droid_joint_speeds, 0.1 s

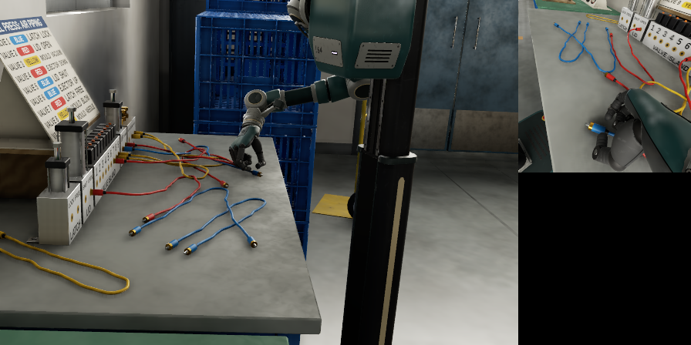R joints -53 19 38 112 88 -73 -56, 137 -305 12, -18 38 -91, 91 42 0, 12, tips 17 28 106, 17 66 108, 6 43 74, -10 40 66, -22 39 60. Torso joints 762. Base. Camera 758 1225 492, -37 -89 -28, -93 37 5

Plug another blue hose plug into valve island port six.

[0.07, 0.00, -0.10, -0.14, -0.03, 0.03, -0.12, 0.87, 0.000, 0.000, 0.000, 0.000, 0.000, 0.000, 0.000, 0.000, 0.000, 0.000, 0.000, 0.000, 0.000, 0.000, 0.000, 0.000, 0.000, 0.000, 0.00]
